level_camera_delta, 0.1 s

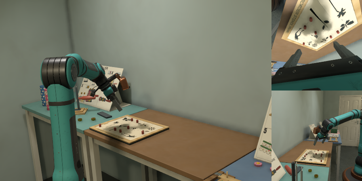R -131 535 1830, 48 87 4, -10 1 100, 110. Camera 1466, -2 24 97, 100 7 0

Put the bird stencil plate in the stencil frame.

done
